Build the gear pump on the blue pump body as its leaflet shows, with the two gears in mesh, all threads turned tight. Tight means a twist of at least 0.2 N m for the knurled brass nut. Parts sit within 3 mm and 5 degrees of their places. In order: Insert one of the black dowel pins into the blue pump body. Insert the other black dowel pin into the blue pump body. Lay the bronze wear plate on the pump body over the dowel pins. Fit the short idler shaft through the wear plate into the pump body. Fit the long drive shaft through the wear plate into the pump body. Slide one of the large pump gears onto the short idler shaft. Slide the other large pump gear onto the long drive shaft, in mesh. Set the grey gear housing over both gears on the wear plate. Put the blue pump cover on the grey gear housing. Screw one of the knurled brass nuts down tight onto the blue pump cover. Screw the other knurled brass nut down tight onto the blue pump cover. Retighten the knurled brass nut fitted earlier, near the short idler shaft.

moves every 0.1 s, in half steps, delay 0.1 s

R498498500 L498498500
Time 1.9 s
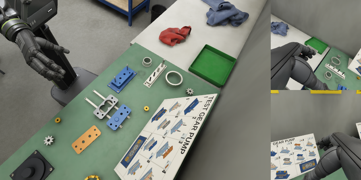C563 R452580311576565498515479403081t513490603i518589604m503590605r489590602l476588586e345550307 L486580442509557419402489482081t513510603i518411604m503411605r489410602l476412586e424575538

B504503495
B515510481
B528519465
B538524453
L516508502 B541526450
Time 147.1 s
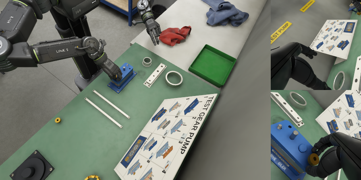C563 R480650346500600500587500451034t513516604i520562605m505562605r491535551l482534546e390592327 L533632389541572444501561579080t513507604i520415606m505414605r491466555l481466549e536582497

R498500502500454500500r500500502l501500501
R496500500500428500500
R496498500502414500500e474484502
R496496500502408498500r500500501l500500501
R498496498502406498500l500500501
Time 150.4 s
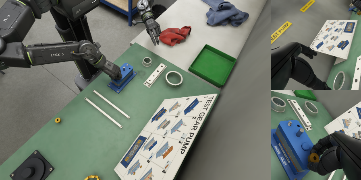C563 R479651346500600501596500471017t512525604i521554605m505555605r492536547l482535542e386590328 L533632389541572444501561579080t513507604i520415606m505414605r491466555l481466549e536582497

R500498502500542500500
hold
hold
hold
hold
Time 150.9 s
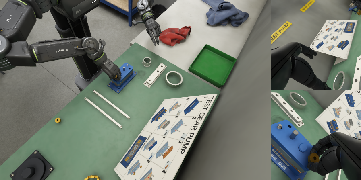C563 R479651346500600501587500451017t512525604i521554605m505555605r492536547l482535542e390590327 L532632389541572444501561579080t513507604i520415606m505414605r491466555l481466549e536582497

R500498502498514500500t505525489
R500498502498528500500
R500498502500540500500
R500498502500544500500
R500498504500544500500e542492498
R500498504500544500500e548486498
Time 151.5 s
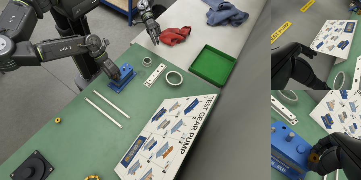C563 R480651346500600500576500435017t513525604i521554605m505554605r492536547l482535542e394591327 L533632389541572444501561579080t513507604i520415606m505414605r491466555l481466549e536582497

R502498504500544500500e552472502
R502498504500544502500e558458504
R502498504500544502500e564438508
R502498502500542502500e566428514
R500498502500530500500
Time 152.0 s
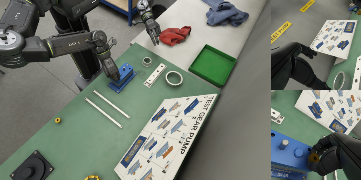C563 R480651346500600501552500414017t513525604i521554605m505555605r492536547l482535542e405584328 L532632389541572444501561579080t513507604i520415606m505414605r491466555l481466549e536582497

hold
R500498502500506500500
hold
hold
hold
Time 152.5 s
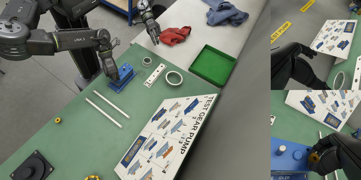C563 R480651346501600500540500408017t513525604i521554605m505555605r492536547l482535542e411578329 L532632389541572444501561579080t513507604i520415606m505414605r491466555l481466549e536582497

Rt502513496i498493498m500494497
Rt501500500i500499500m500499500
Rt500499500i500501500m500501500
Rt500499500i500502500m500502500
Rt500499500i500502500m500502500
Rt500498500i500503500m500503500
Rt500494500i500506500m500507500r500500502l500499503
Ri499506500m501506500r500499503
Rm501503500r500498504l501498505
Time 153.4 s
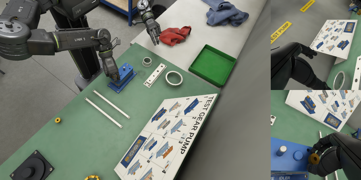C563 R480651346500600501540500408027t512520604i521559605m504560606r492536548l482535543e411578329 L533632389541572444501561579080t513507604i520415606m505414605r491466555l481466549e536582497

Rr500499505l500500503
R498498502500486500500l500500503e496484502
R498498502500460500500r500500503
R496498502500428500500
R496498502500400500500l501499501e404518488
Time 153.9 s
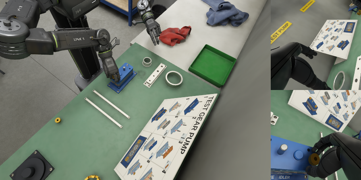C563 R480651346500600501547501412035t512516604i520563605m505563606r492534554l482534549e409576329 L533632389541572444501561579080t513507604i520415606m505414605r491466555l481466549e536582497

R494498500500384498500r500500501e394532492
R494498498500376498500e398532496
R494498498500376498500e420526500
R496496498500382496500
R500496498500386496500e482506502
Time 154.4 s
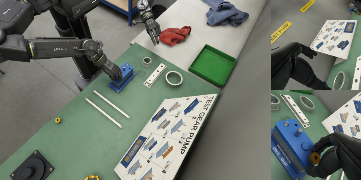C563 R479651346498600501596503473035t512516604i520563605m505563606r492534555l482533550e390581328 L532632389541572444501561579080t513507604i520415606m505414605r491466555l481466549e536582497

R502496496500390494500e498520498
R502496498502394494500t500502500i500498500m500497500
R502496500502422494500t500504500i500495500m500495500
Rt500504500m500494500
R500496504502482498500t500504500i500495500m500494500
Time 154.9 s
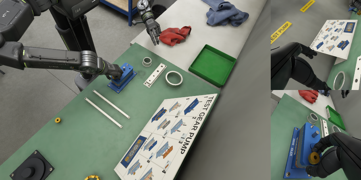C563 R479651345499600500588501547030t512518604i520560605m505560606r492534555l482533550e389585328 L533632389541572444501561579080t513507604i520415606m505414605r491466555l481466549e536582497

Rt500504500i500495500m500494500
Rt500504500i501500500m500499499
Rt500504500i500501500m500500499
Rt500502500i500497500m500496499
Rt501511497i499491498m500490497r500500498l500500499
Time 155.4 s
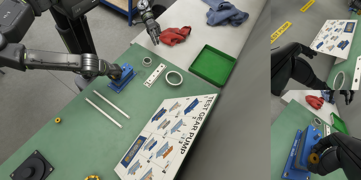C563 R479651345500600501584499554022t512523604i520557606m505557606r492534555l482533550e390585328 L533632389541572444501561579080t513507604i520415606m505414605r491466555l481466549e536582497

Rt502520493i498487496m499485495l500500498
Rt503524490i498487495m499484493r500500497
Rt502518494i498491497m499488495l501500498
R498498500500502500500t502516495i499493498m500489496r500500498l501500498
R498498500500516500500t502517494i499492497m500489495r500500498
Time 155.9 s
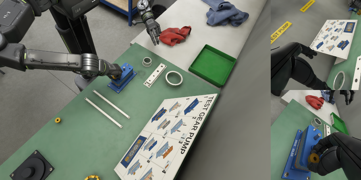C563 R479651346500600501584499554017t513524604i520553605m504555606r492534552l483533547e390585328 L533632389541572444501561579080t513507604i520415606m505414605r491466555l481466549e536582497

R498498500500534500500t502520493i498490497m500487495r500500498l500500498
R498498502500546500500t501518494i498491497m500489495r500500498l500500498
R498498502500552500500t501520493i498490497m500487495r500500498
R498498502500552500500t502522491i498489496m500486494r500501498l500501499e492482502
R498498502500552500500t502523491i498488496l500501499
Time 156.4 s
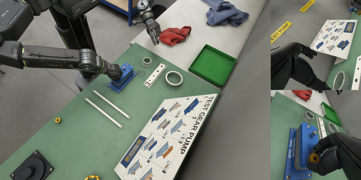C563 R479651346500600501595500530017t513525604i520553605m505555606r492534549l483533544e388584328 L533632389541572444501561579080t513507604i520415606m505414605r491466555l481466549e536582497

R498498502500552500500
R498498502500554500500r499501499l500501499
R500498502500554500500
R500498502500554500500
R500498502500552500500
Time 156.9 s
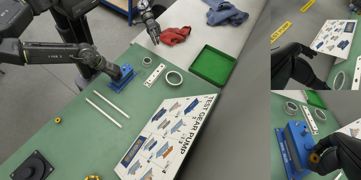C563 R479651346500600501600500492017t512525604i520553605m506555606r491535548l482535543e387583328 L533632389541572444501561579080t513507604i520415606m505414605r491466555l481466549e536582497

R498498502500552500500t502521492i499490496m499487494r500501499
R500498502498552500500t502517494i499492497m499488495e528504498
R500498502498552500500t501516495i499493498m499489496
R498498502500538500500
R498498502
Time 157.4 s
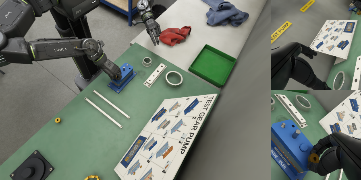C563 R480651346500600500590500456018t512524604i521553605m506555606r491536547l482535543e391585328 L533632389541572444501561579080t513507604i520415606m505414605r491466555l481466549e536582497

hold
hold
hold
R498498502500514500500
R498498502500530500500
R498498502498540500500
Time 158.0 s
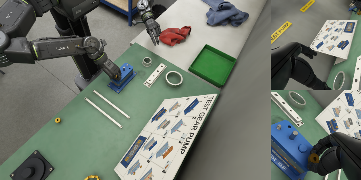C563 R480651346500600501585500448018t512524604i521553605m506556606r492536547l482535543e393585327 L533632389541572444501561579080t513507604i520415606m505414605r491466555l481466549e536582497

R500498502498544500500
R500498502500544500500e542492500
R500498502500544500500t503518494i498492497m499488495e546488502
R498498502500544500500t503520492i498491497m499487494e548478504
R500498502500544500500t503517494i498493497m499489495e552472506
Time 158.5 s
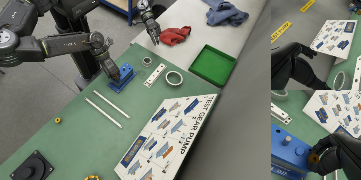C563 R480651346500600501565500424017t512524604i520553605m505555606r492536547l482535543e400584327 L533632389541572444501561579080t513507604i520415606m505414605r491466555l481466549e536582497

R500498502500544500500i499493498
R500498502500542500500t503519493i499492497m500488495e556464512
R498498502498530500500t503522492i499491497m500487495
Rt504524491i498489497m500485494
Rm499485494
